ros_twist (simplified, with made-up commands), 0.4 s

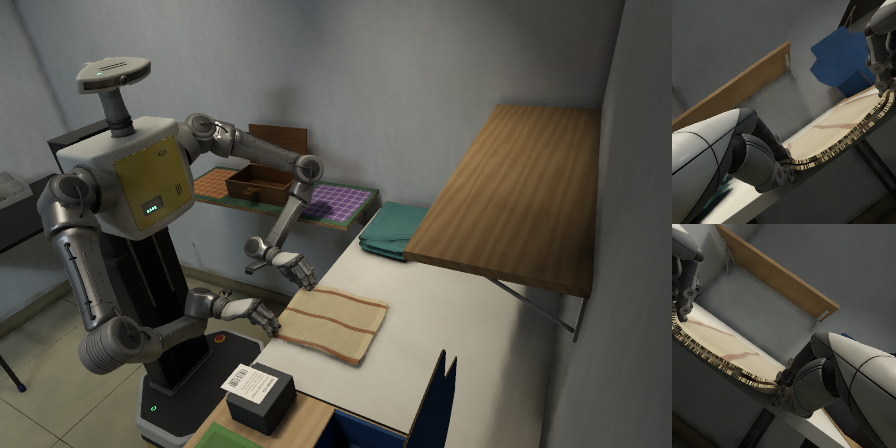R 496 -58 15, 70 11 -71, 70 10 71, 2, tips 17 40 135, 25 58 137, 6 59 136, -12 52 132. L 495 139 14, 70 -10 -71, -70 9 -71, 1, tips 17 -40 135, 23 -57 136, 8 -58 137, -11 -51 132. Base. Camera 1159 -753 904, -44 74 -52, 88 46 -10

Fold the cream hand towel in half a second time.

right_twist: {linear: {x: 0.002, y: 0.000, z: 0.006}, angular: {x: 0.00, y: 0.00, z: 0.00}}
right_gripper: {position: 0.000}
right_thumb: {thumb_x: 0.001, thumb_y: -0.002, thumb_z: 0.003}
right_index: {index_x: 0.000, index_y: 0.000, index_z: 0.000}
right_middle: {middle_x: 0.000, middle_y: 0.000, middle_z: 0.000}
right_ring: {ring_x: 0.000, ring_y: 0.000, ring_z: 0.000}
left_twist: {linear: {x: 0.000, y: -0.001, z: 0.004}, angular: {x: 0.00, y: 0.00, z: 0.00}}
left_gripper: {position: 0.000}
left_thumb: {thumb_x: 0.001, thumb_y: -0.005, thumb_z: -0.004}
left_index: {index_x: -0.002, index_y: 0.003, index_z: -0.003}
left_middle: {middle_x: -0.002, middle_y: 0.002, middle_z: -0.003}
left_ring: {ring_x: 0.000, ring_y: 0.000, ring_z: 0.000}
cmd_vel: {linear: {x: 0.000, y: 0.000}, angular: {z: 0.000}}
